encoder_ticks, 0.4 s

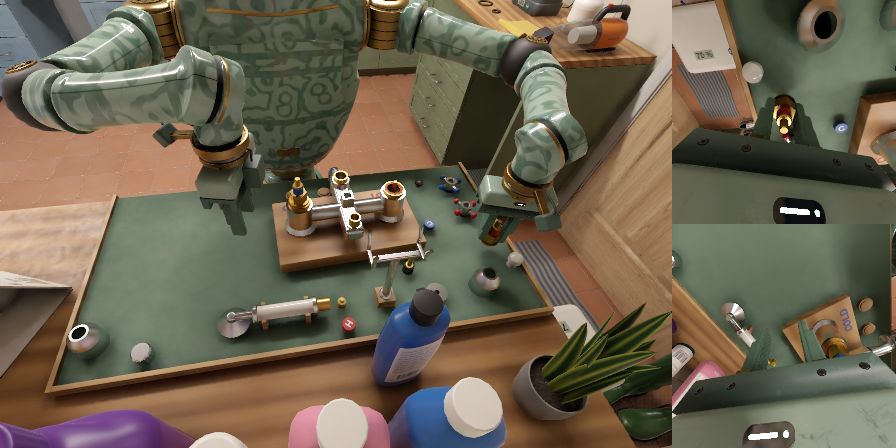R joints 102 23 -77 89 -134 129 125, 518 -90 1037, 0 1 -100, -97 25 0, 39. L joints 95 54 -83 85 -130 113 -27, 549 357 946, -1 0 -100, -34 -94 1, 26. Torso joints 280. Base. Camera 892 -19 1440, -63 13 -76, 17 98 3
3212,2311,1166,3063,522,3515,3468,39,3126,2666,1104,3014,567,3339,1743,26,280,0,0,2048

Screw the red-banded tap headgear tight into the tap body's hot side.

3211,2311,1166,3063,522,3515,3468,39,3128,2657,1168,3119,520,3446,2201,0,280,0,0,2048
